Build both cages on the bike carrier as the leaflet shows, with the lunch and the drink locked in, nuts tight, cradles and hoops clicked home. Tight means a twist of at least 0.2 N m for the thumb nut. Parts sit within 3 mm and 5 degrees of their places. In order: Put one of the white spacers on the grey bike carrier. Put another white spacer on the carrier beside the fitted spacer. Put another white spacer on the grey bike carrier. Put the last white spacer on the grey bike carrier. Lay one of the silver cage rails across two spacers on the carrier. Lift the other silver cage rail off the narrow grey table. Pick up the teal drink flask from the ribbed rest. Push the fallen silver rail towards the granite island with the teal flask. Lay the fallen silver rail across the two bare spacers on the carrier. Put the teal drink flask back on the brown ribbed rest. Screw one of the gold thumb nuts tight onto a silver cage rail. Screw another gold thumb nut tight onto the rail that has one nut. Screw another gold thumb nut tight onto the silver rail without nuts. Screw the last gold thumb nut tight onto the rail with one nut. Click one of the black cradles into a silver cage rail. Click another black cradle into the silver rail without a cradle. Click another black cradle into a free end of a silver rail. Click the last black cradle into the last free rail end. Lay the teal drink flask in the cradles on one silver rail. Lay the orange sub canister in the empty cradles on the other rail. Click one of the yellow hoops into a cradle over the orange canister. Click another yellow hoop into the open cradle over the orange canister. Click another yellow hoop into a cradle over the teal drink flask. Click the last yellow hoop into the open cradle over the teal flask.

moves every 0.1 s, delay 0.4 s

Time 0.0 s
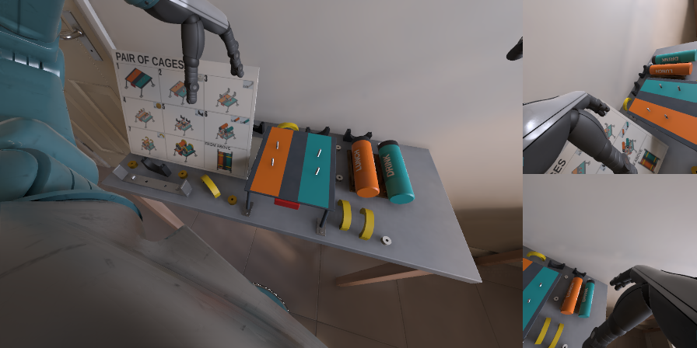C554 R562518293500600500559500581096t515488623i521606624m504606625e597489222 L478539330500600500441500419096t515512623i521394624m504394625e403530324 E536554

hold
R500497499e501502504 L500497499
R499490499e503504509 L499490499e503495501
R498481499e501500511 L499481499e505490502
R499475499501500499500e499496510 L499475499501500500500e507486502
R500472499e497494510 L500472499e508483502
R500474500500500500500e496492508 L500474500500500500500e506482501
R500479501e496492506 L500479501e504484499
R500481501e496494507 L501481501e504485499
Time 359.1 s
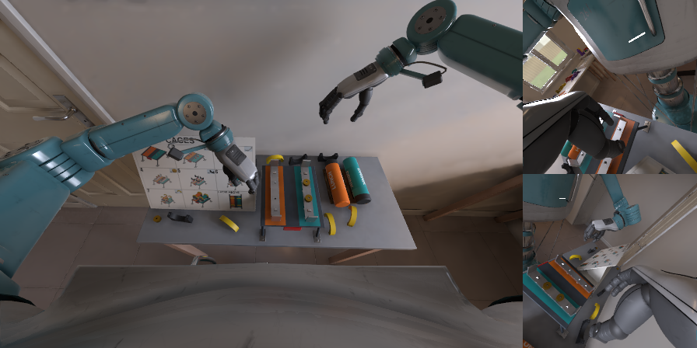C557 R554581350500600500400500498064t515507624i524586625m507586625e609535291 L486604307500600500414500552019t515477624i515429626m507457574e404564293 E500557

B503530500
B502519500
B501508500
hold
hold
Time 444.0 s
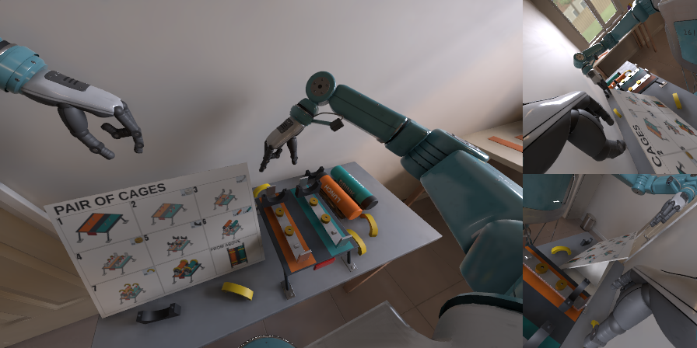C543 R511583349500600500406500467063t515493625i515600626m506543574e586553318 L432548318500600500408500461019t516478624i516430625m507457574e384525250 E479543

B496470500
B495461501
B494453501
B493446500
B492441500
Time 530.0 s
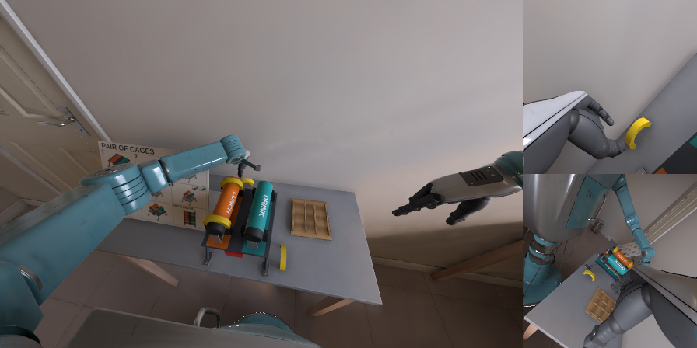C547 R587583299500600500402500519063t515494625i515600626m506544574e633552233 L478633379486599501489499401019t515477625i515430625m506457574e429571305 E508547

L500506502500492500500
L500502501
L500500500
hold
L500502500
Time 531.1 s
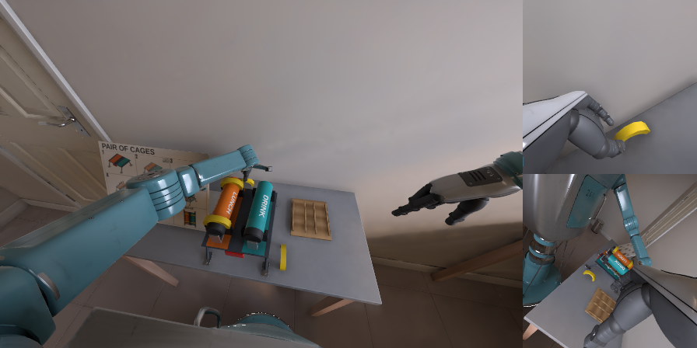C547 R587583299500600500402500519063t515494625i515600626m506544574e633553233 L479644383486599498515500401019t515477625i515430625m506457574e446574304 E508547

hold
Lt499498501i499501501m500500501
hold
Lt500495500
Lt500494500i500505500
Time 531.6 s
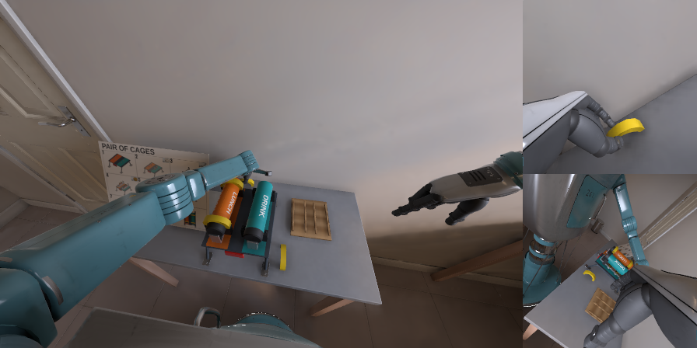C547 R587583299500600500402500519063t515494625i515600626m506544574e633553233 L479648383486599498515500401010t516471624i516435624m506456574e448575303 E508547

Lt500494500i501505500
Lt500499500i500501500
Lt501490496i502510496m500500498
Lt502481492i503519492m500500497
Lt503474489i504524489
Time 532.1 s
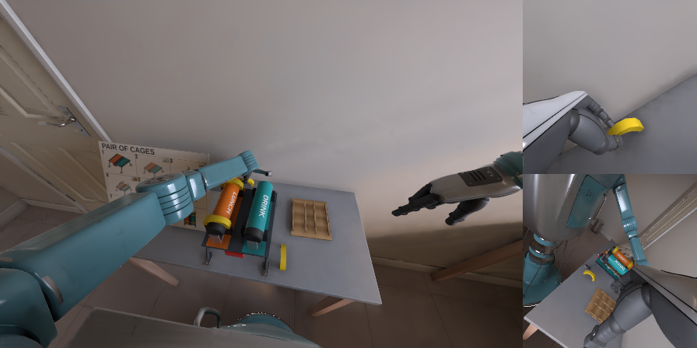C547 R587583299500600500402500519063t515494625i515600626m506544574e633553233 L479648383486599498515500401006t515468625i515437626m506457574e448575303 E508547

Lt503475490i504523491m500500497
Lm500500497
Lm500500497
Li504523490m500500497
hold
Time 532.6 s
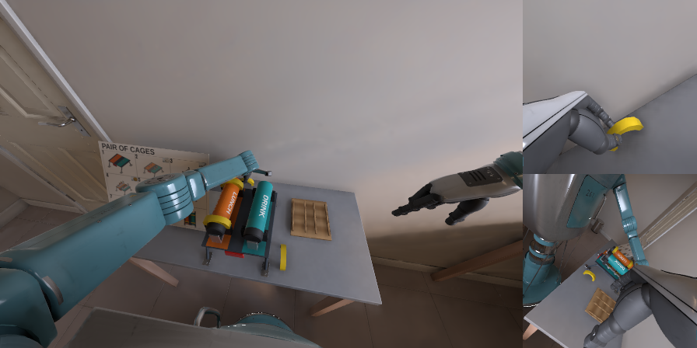C547 R587583299500600500402500519063t515494625i515600626m506544574e633553233 L479648383486599498515500401003t515466624i515439625m507456572e448575303 E508547

Lm500500497
L500494499500501500500
L501484497500503500500m500500497
L501471493500504500500
L501460488500504500500m500500497
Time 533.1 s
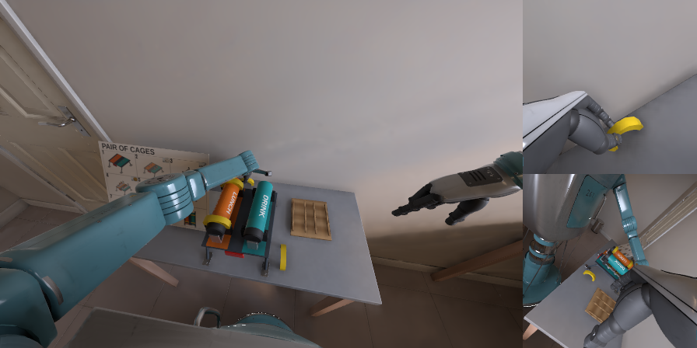C547 R587583299500600500402500519063t515494625i515600626m506544574e633553233 L479648383486599498515500401003t515466624i515439625m507456568e448575303 E508547

L503454485500503500500e469485507
L504452484500503500500
L506452482499504500500m500499499
L507453481499504500500
L509453481500503500500
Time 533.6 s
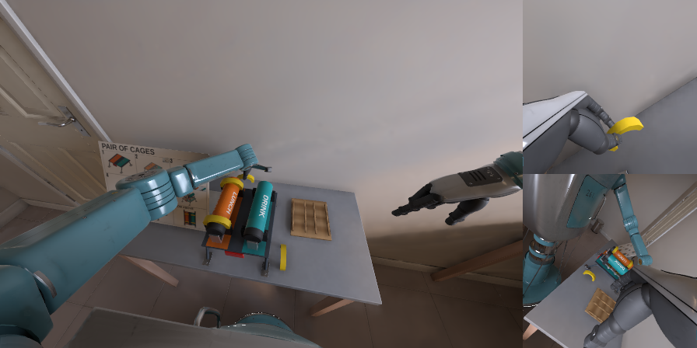C547 R587583299500600500402500519063t515494625i515600626m506544574e633553233 L480634379486599499509500400003t515466624i516439625m507456564e434571306 E508547

L511454480500504501500
L515456477499504500500e499481506
L518461474499505500500
L523471471499506500500
L528487467499506500500
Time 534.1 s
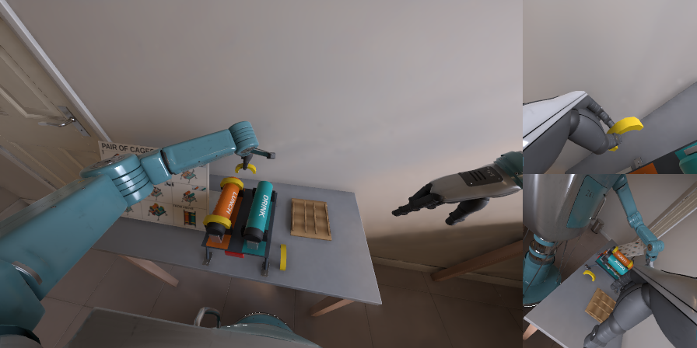C547 R587583299500600500402500519063t515494625i515600626m506544574e633553233 L484609369486599501502501400004t515466624i516439625m507455562e426563308 E508547

L527505467499505500500
L522524469500504501500
L514531476500503500500
L507528486e502513496
L502518494
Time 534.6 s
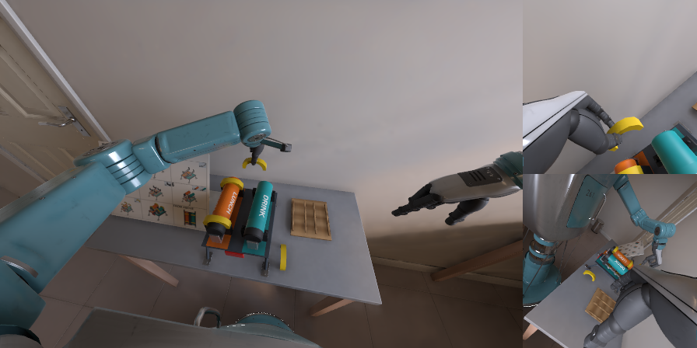C547 R587583299500600500402500519063t515494625i515600626m506544574e633553233 L495595354486599501492500400004t515466624i516439625m507455562e430560310 E508547

L501508498
hold
L500500500
hold
L500501500
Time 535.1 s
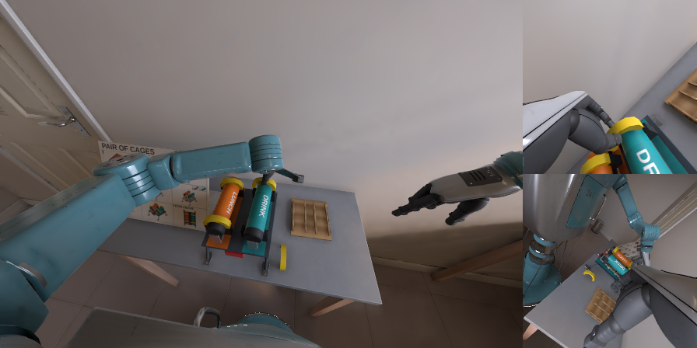C547 R587583299500600500402500519063t515494625i515600626m506544574e633553233 L501607345486599502489500401004t515466624i516439625m507455562e432566308 E508547

L500503499501499501500
L500504499502498501500
L500504499503498500500
L500504500
L499503500
L499503500
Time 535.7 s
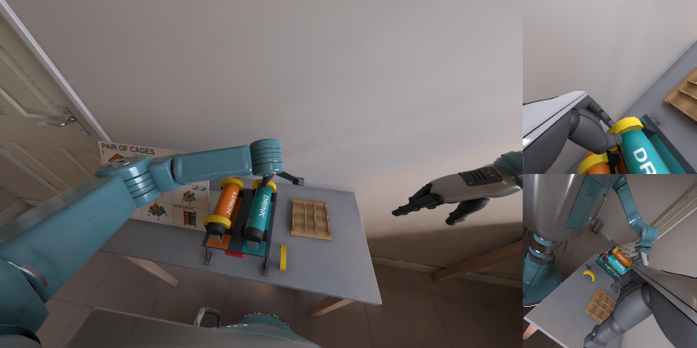C547 R587583299500600500402500519063t515494625i515600626m506544574e633553233 L501609345485599503490501400004t515466624i516439625m507455562e433567308 E508547

L500503500
L500504500
L500504500
L500504500
hold
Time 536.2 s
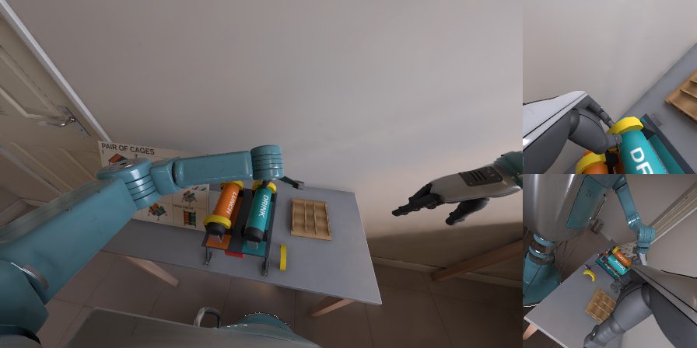C547 R587583299500600500402500519063t515494625i515600626m506544574e633553233 L500610345486599504491503400004t515466624i516439625m507455562e432568307 E508547

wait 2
Lt502487496i502512496
L500501500t501500500i500501500
Lt500501500i500499500
Lt500502500i500499500
Lt500502500i500498500
Lt500503500i500498500
Lt500510500i500492500m500501504
Lt500512500m500501506
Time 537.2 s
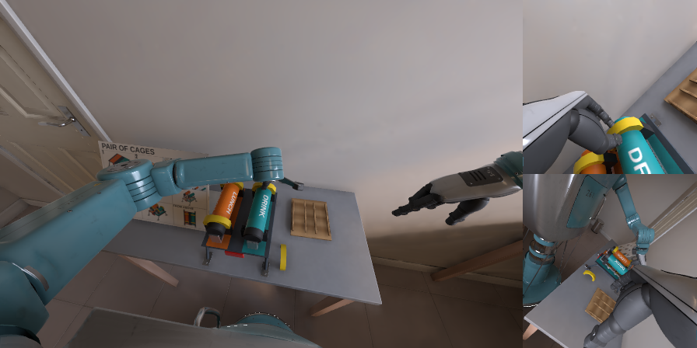C547 R587583299500600500402500519063t515494625i515600626m506544574e633553233 L501611345486599505491503400007t515468624i516436625m507455562e432569307 E508547

Lt500512500i500496500
Lt500509500m499500506
Lm499500506
Lt500504501
Lt500502501
Lt500501501m500500502
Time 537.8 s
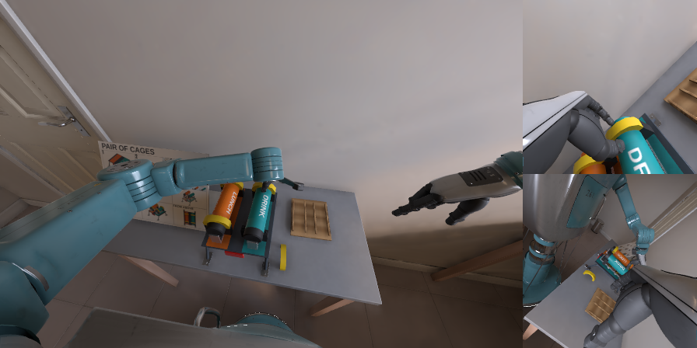C547 R587583299500600500402500519063t515494625i515600626m506544574e633553233 L501611345486599504491503400021t515479624i516430625m507456569e432569307 E508547

Lt500500501
L500498499500503500500t500500501
L500494499500509500500t500499500
L500489500501514500500t500498500
L500488499500517500500t500497499
L500489498500518500500t500497500
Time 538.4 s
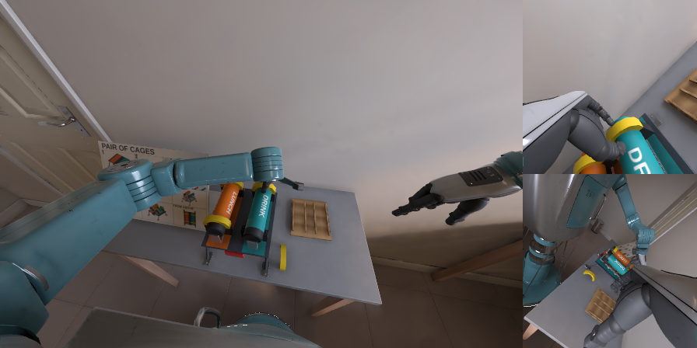C547 R587583299500600500402500519063t515494625i515600626m506544574e633553233 L501611344486599504490503401022t515480625i516430625m506457574e432568307 E508547

L500489498500518499500
L500491498499518499500t500495500i500504500e483490500
L500492499499518499500t500495500
L500493499499517499500t500495500i500504500
L500494499499517499500t500498500
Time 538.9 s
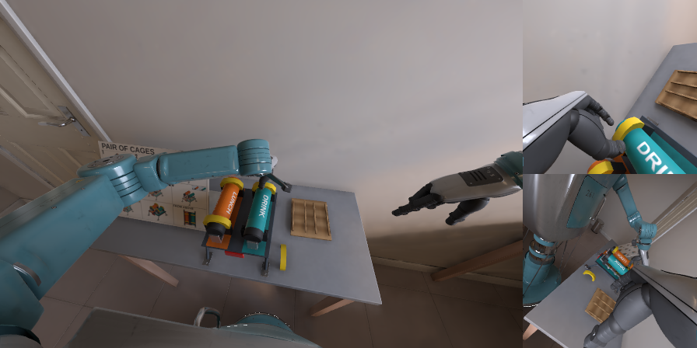C547 R587583299500600500402500519063t515494625i515600626m506544574e633553233 L501605344488599509460503408019t515477625i516430625m506457574e424565307 E508547

L500496500498518499500t501490498i501510498m500500498
L499496501498518499500t500498500i500501500m500499500
L498497502497517499500t501489497i501510497m500500498
L499497503497518499500t499503501i499497501m500500501
L498498504497518499500
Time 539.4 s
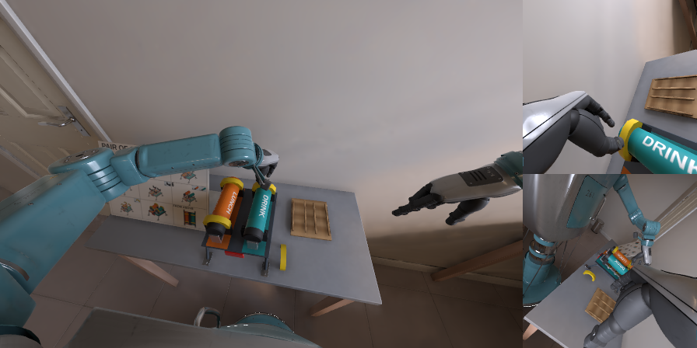C547 R587583299500600500402500519063t515494625i515600626m506544574e633553233 L501602343492599510433502426010t516471624i516435625m506457574e416561306 E508547

L498499504497517498500
L499501504498517499500
L499503504498518499500
L499504504497518500500
L499505503497518500500e506498503
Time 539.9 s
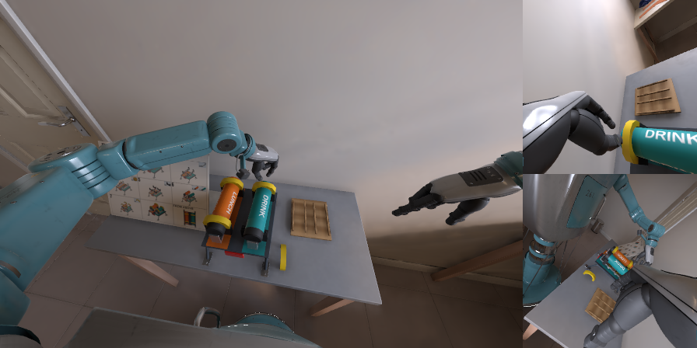C547 R587583299500600500402500519063t515494625i515600626m506544574e633553233 L500601345497600506412501452008t515469624i516436625m506457574e412558306 E508547

L500505501498518500500
L501507499498518500500
L501508498498518500500
L501509498499518500500
L500509498499517500500
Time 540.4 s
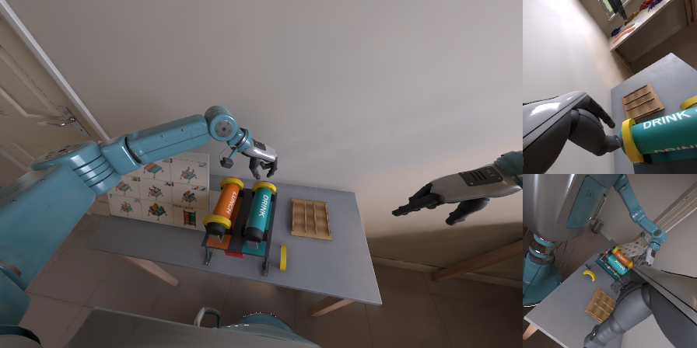C547 R587583299500600500402500519063t515494625i515600626m506544574e633553233 L500603346500600502402500483009t515470625i516436625m506457574e415558307 E508547

L501508498499515500500
L501505499500510500500
hold
L499500500500501501500
hold
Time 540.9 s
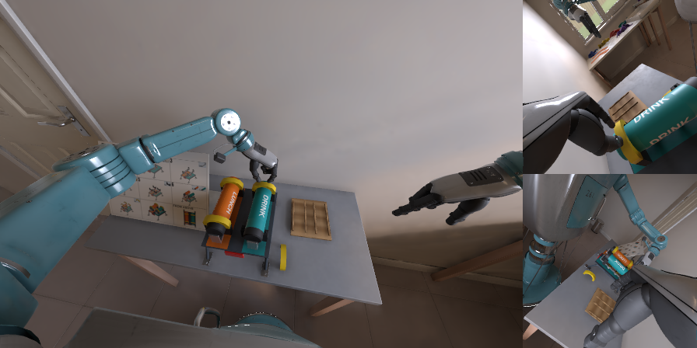C547 R587583299500600500402500519063t515494625i515600626m506544574e633552233 L500607345500600500401500514009t515470625i516436625m506457574e421561308 E508547

hold
L500504500
L500507501
L500509500
L500511500
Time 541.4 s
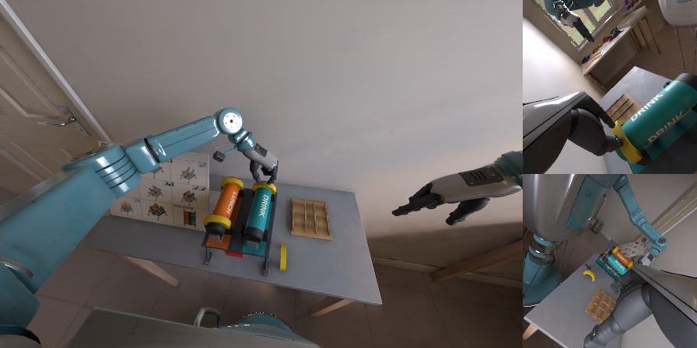C547 R587583299500600500402500519063t515494625i515600626m506544574e633552233 L500608345500600500402500518009t515470625i516436625m506457574e422561308 E508547

L499514500i499499500
L499517500500500501500
L498518500
Li499497501
Lt500499499
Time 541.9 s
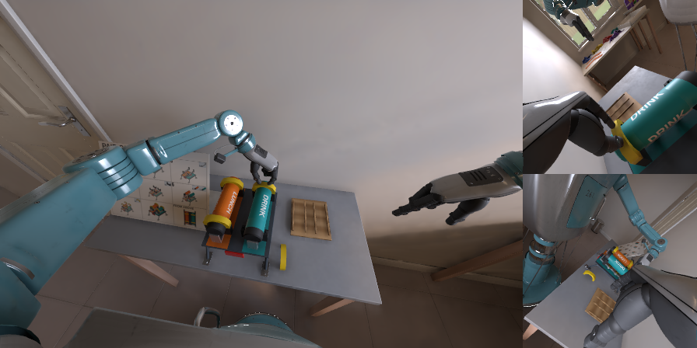C547 R587583299500600500402500519063t515494625i515600626m506544574e633553233 L501609345501600500402501518009t515471625i516437625m506457574e423562308 E508547

hold
L498516501i499497501
L498511501t500497500
L498505500t500494499i500503500
L498500500t501486497i502511497m500500497
L498495500t502480494i503519494
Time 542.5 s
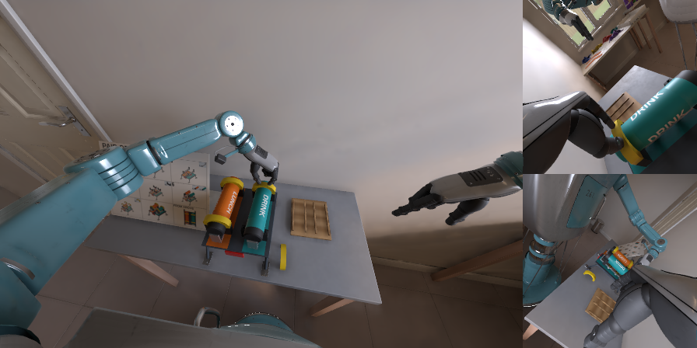C547 R587583299500600500402500519063t515494625i515600626m506544574e633553233 L501609345501600501402501518010t515473624i515438625m506457574e423562308 E508547

L499495500t501487496i502513495m500500497
Lt499509503i498490503m500500502
hold
hold
R491493504500505500500t500499500i500501500 Lm500500501
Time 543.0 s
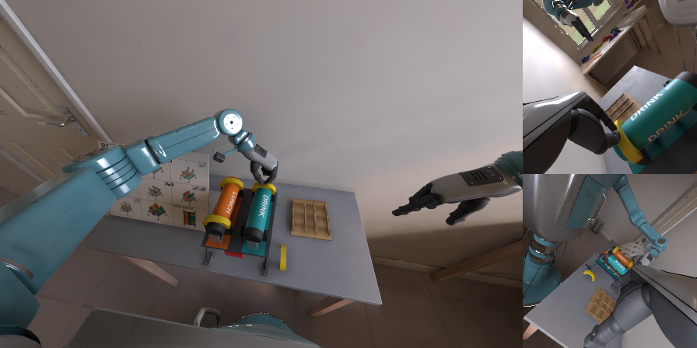C547 R587583299500600500402500519063t515494625i515600626m506544574e633552233 L500608345500600500402500518000t516459621i517448622m506457571e422561308 E508547

R481487508500511500500 Lt500502500i500498500
R471491512500515500500i500501500
R463500513500518500500
R458508513500519500500
R457514511500519501500
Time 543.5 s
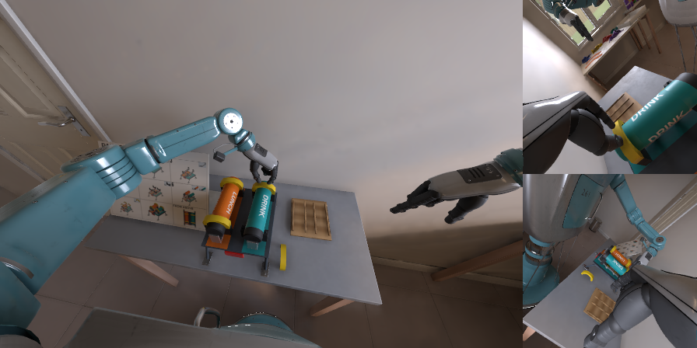C547 R583580300501600500404500527064t515493625i515600626m506544574e632553235 L501608345500600500402500518008t515470625i515437626m506456574e422561308 E508547

R457519509501519501500
R457524507501519501500
R457528504500519500500
R458531502500520500500
R460533499500520500500
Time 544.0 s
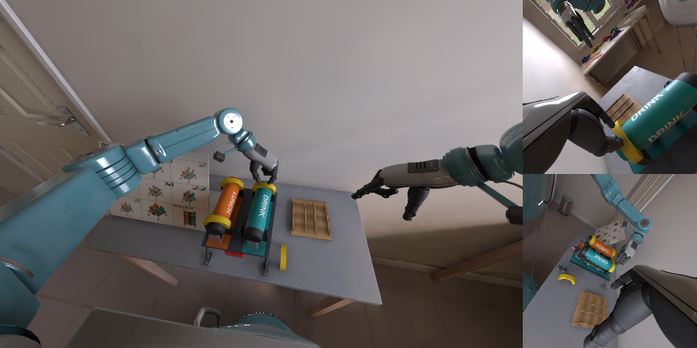C547 R562585306501600500418501557065t515493625i515601625m506544574e628561245 L501608345500600500402500518009t515471624i515436626m506456574e422561308 E508547

R462535497501519501500
R464537496501519501500
R466538495501519500500
R469539494501519500500
R472540493501520500500
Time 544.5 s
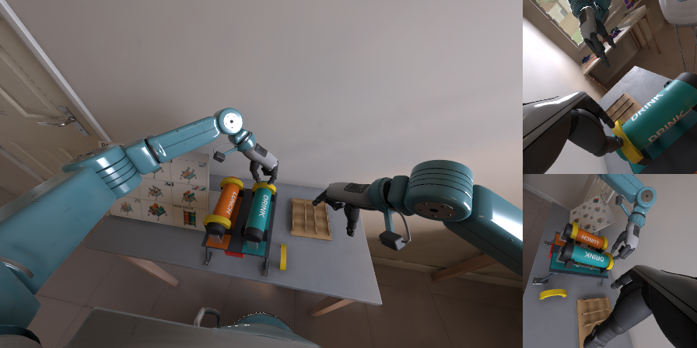C547 R539602307500600499443501582065t515493625i515601625m506544574e615577256 L501608345500600500402500518009t515471624i515436626m506456574e422561308 E508547

R476541493500520500500
R479541493500519500500
R483540494501519500500
R487539495501518499500e474518486
R492534496500516499500e480513489
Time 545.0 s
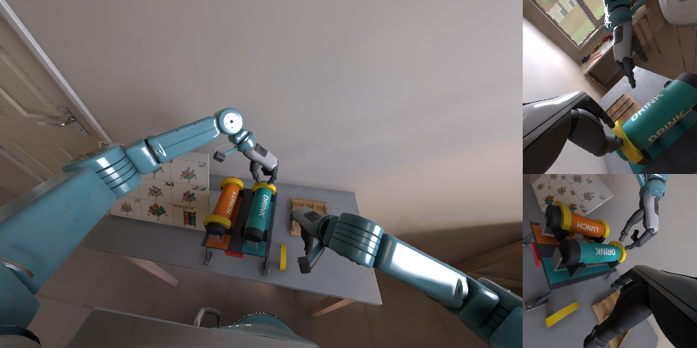C547 R523623303500600499476500597065t515493625i515601625m506544574e596596255 L501608345500600500402500518009t515471624i515436626m506456574e422561308 E508547

R496527498500513500500
R499516500501508500500
R500505500
R500500500500500500500
hold
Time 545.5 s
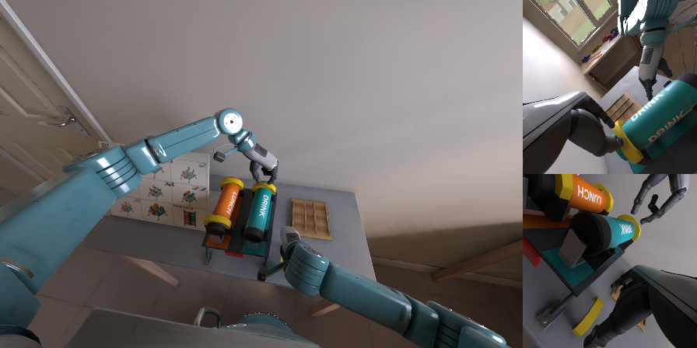C547 R517643300500600500507500600065t515493625i515601625m506544574e583605248 L501608345500600500402500518009t515471624i515436626m506456574e423561308 E508547

hold
hold
hold
R501500501
hold
hold
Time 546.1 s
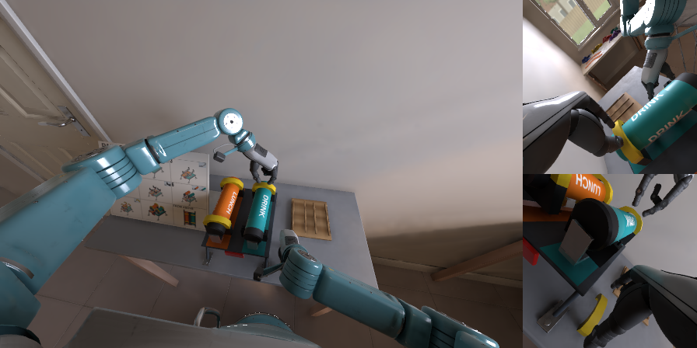C547 R517644300500600500509500600065t515493625i515601625m506544574e582606248 L501608345500600500402500518009t515471624i515436626m506456574e423561308 E508547

hold
R500507501
R501515502
R500520501
R500520500t500502500i500498500
R500515500t500504501i500496501
R500510500t500516503i500484503m500500497
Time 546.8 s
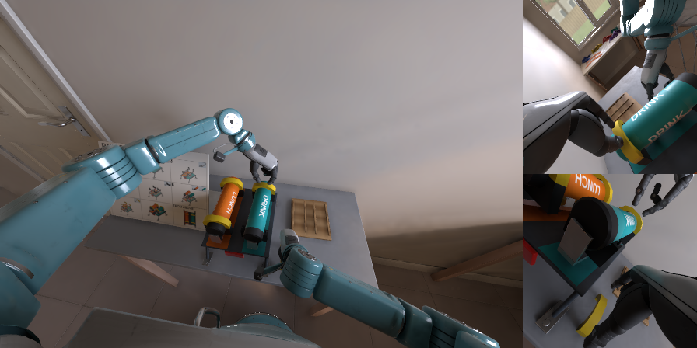C547 R517646301500600500509500600065t515493625i515601625m506544574e582606247 L501608345500600500402500518009t515471624i515436626m506456574e422561308 E508547

Rt500502501i500497501m500499500
Rt500513501i500486501m500500498
Rt501526500i501474500m500500497
R500501500t501535499i502466498m500500497
Rm500500497
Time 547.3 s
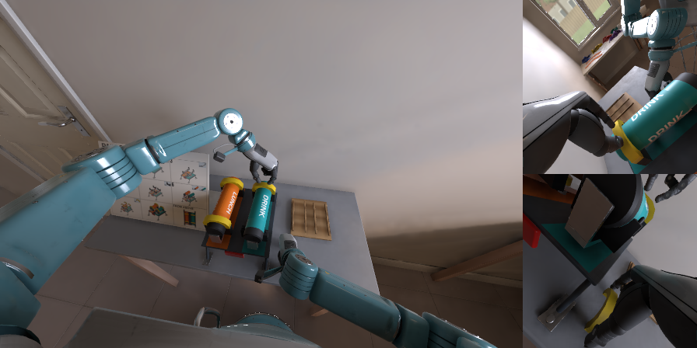C547 R517654301500600500509500600054t515500626i515593627m506544573e582607245 L501608345500600500402500518009t515471624i515436626m506456574e422561308 E508547

Rt501533498m500500497
Rm500500497
Ri502468498m500500497
Rm500500497
R500498500500499500500
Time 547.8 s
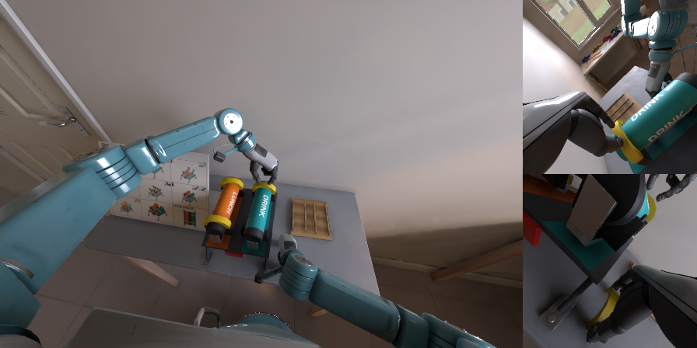C547 R517654301500600500509500600051t515501626i515591627m506543570e582607245 L501608345500600500402500518009t515471624i515436626m506456574e423561308 E508547

R500487500500495500500m500500497
R500473500500491500500e512492510
R500459500500486500500e515488516
R498451500500483500500m500501499e515485519
R497449500500481500500e513484522
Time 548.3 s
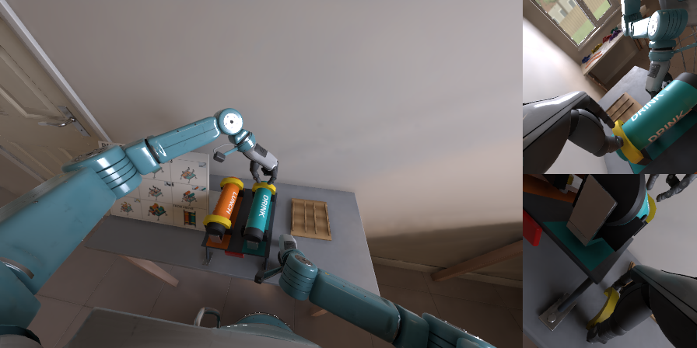C547 R517653301500600500508500600051t515501626i515591627m506544565e583607246 L501608345500600500402500518009t515471624i515436626m506456574e423561308 E508547

R496450500500481500500e510483524
R494453500499481500500
R492456501499481500500
R488460502500481500500
R483465503500481500500
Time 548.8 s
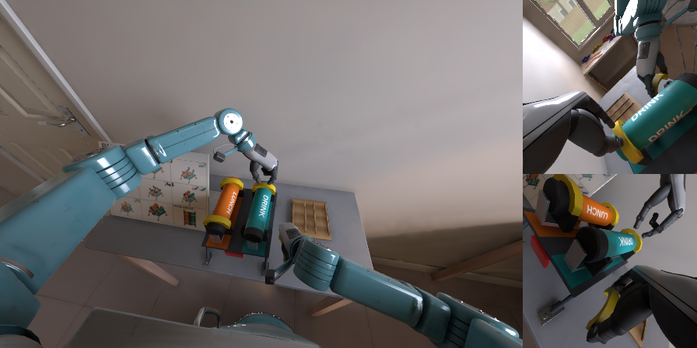C547 R516630301500600501479499598051t515501626i515591627m506544563e590599256 L501608345500600500402500518009t515471624i515436626m506456574e423561308 E508547

R477473507500481500500
R472482510500481500500
R471493511500481500500
R473501511500481500500
R479506509500481500500
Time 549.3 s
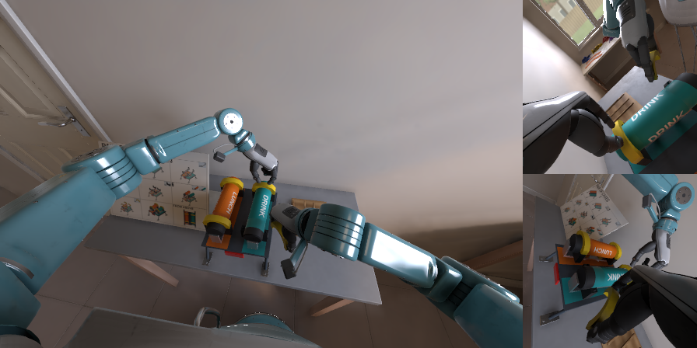C547 R510608302500600501446500584051t515501626i515591627m506545563e587590270 L501608345500600500402500518009t515471624i515436626m506456574e422561308 E508547

R485508507500481501500
R490508504500481501500
R494507503500481501500
R496508502500481500500
R498509501500482500500
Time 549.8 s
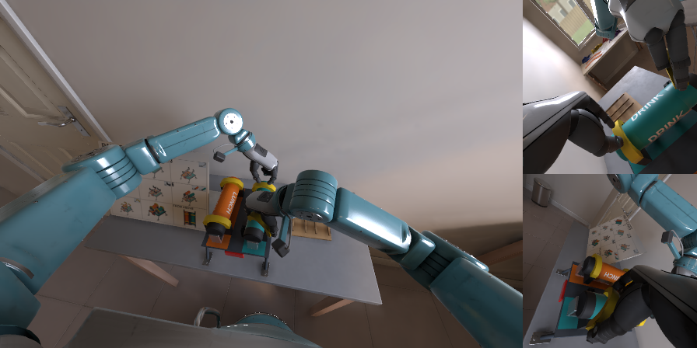C547 R496607307501600500420500560051t515501626i515591627m506545563e581586277 L501608345500600500402500518009t515471624i515436626m506456574e423561308 E508547

R499509500500483500500
R500508500500486500500
R500505500500492500500
hold
hold
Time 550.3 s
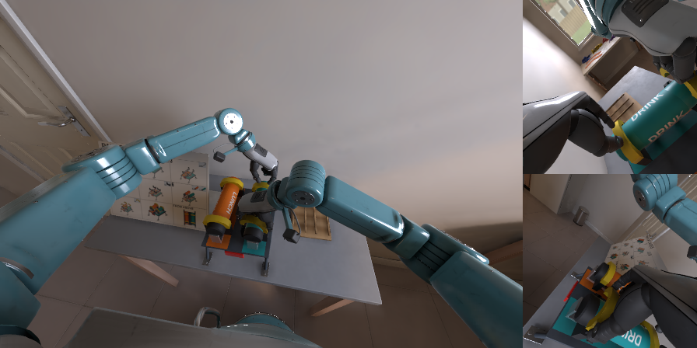C547 R493611308500600500404500529051t515501626i515591627m506545563e581584278 L501608345500600500402500518009t515471624i515436626m506456574e423561308 E508547

hold
R500504500501500500500
R500508500
R500508500
R500506500
R500508499
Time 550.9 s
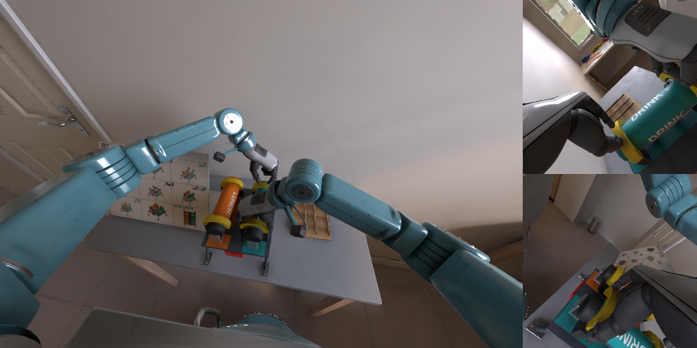C547 R493613308500600501402500519051t515501626i515591627m506545563e581584279 L501608345500600500402500518009t515471624i515436626m506456574e422561308 E508547

R500510499
R500511500
R501514500500500500500
R501513500
hold
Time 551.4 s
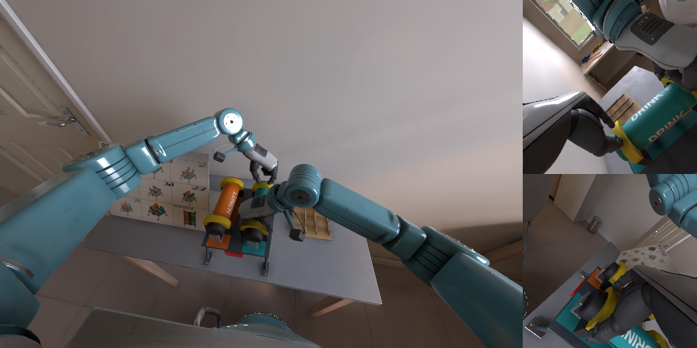C547 R493617308500600501402500519051t515501626i515591627m506545563e581586277 L501608345500600500402500518009t515471624i515436626m506456574e422561308 E508547

hold
R501508500
R501504500
R501500500
R501497500
R501497500
